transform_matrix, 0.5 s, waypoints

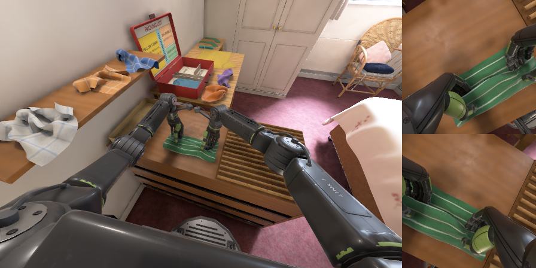R 495 90 724, -64 27 -72, 73 -8 -68, 22, tips 15 29 124, 21 65 125, 4 66 125, -12 66 121, -27 68 109. L 508 233 725, -74 -11 -66, -67 7 74, 21, tips 15 -29 124, 21 -65 126, 4 -65 125, -13 -65 121, -27 -67 109. Base. Head 12 50. Camera 99 18 1313, 63 13 -77, 21 -98 0
right matrix: 0.242 0.727 -0.642 0.495 0.959 -0.080 0.270 0.090 0.145 -0.682 -0.717 0.724; gripper: 0.022; thumb: 0.015 0.029 0.124; index: 0.021 0.065 0.125; middle: 0.004 0.066 0.125; ring: -0.012 0.066 0.121; little: -0.027 0.068 0.109
left matrix: 0.034 -0.673 -0.739 0.508 -0.991 0.072 -0.111 0.233 0.128 0.736 -0.664 0.725; gripper: 0.021; thumb: 0.015 -0.029 0.124; index: 0.021 -0.065 0.126; middle: 0.004 -0.065 0.125; ring: -0.013 -0.065 0.121; little: -0.027 -0.067 0.109
base: 0.000 0.000 0.000
head: 0.208 0.872

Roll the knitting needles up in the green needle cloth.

right matrix: 0.226 0.776 -0.589 0.509 0.963 -0.085 0.257 0.088 0.149 -0.625 -0.766 0.730; gripper: 0.030; thumb: 0.015 0.024 0.124; index: 0.021 0.068 0.125; middle: 0.004 0.070 0.125; ring: -0.012 0.069 0.121; little: -0.027 0.071 0.109
left matrix: 0.019 -0.746 -0.666 0.523 -0.990 0.080 -0.118 0.231 0.142 0.662 -0.736 0.731; gripper: 0.030; thumb: 0.015 -0.025 0.124; index: 0.021 -0.069 0.126; middle: 0.004 -0.070 0.125; ring: -0.013 -0.070 0.121; little: -0.027 -0.072 0.109
head: 0.206 0.872
